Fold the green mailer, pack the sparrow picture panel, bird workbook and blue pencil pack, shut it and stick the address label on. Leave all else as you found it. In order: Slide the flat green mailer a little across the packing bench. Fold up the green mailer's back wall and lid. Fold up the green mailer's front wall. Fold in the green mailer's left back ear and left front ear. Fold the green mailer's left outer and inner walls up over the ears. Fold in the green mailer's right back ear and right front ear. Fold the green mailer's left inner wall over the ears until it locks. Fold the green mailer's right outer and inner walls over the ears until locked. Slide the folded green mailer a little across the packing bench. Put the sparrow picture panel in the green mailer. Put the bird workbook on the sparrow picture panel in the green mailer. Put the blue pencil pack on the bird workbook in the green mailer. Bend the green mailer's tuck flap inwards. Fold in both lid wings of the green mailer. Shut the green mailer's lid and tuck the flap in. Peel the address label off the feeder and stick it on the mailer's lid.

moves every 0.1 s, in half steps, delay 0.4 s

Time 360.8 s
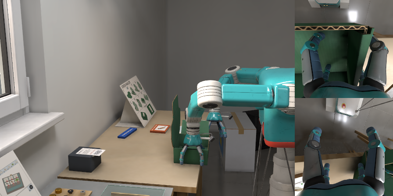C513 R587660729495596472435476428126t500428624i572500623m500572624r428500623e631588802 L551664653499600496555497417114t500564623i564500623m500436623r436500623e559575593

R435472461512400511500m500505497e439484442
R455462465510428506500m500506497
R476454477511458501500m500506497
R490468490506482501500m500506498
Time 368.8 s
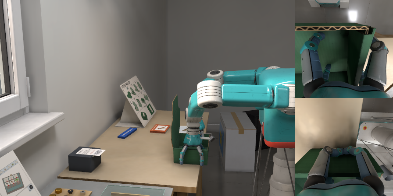C513 R562663707501600500556500417012t500494619i506500620m500519618r481500617e597589766 L551664653499600496555498417114t500564623i564500623m500437623r436500623e559575592

Rm501478487
Rt500519484i469500469m500475484r524500485
Lm500501501
hold
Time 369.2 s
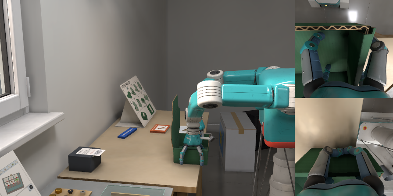C513 R562663707501600501556500417012t500494618i506500620m500519618r481500618e596589766 L551664653499600496555497417114t500564623i564500623m500436623r436500623e559575592

hold
R498498495
R498502495
R500506496
R500510496
R500512496
R500514496
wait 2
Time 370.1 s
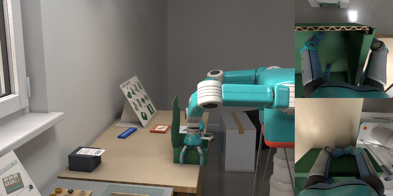C513 R562663706501600500556500417012t500494618i506500620m500519618r481500618e596589766 L551664653499600496556497417114t500564623i564500623m500436623r436500623e559575592

R500516496
R500520496
R500522496
R500524496
hold
